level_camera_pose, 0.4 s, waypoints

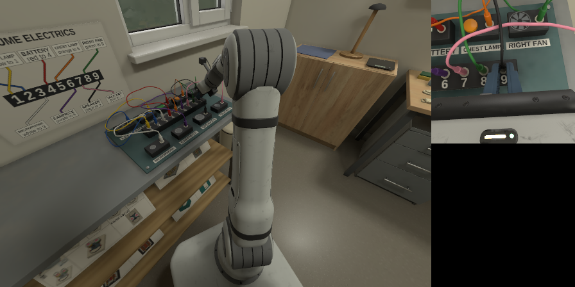R -78 385 705, -48 76 43, 65 -1 76, 11. Base. Camera 1244, 0 71 70, 100 0 0
R480596426452576543565499576011 B500500500

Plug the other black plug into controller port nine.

R480596427452577542565499576030
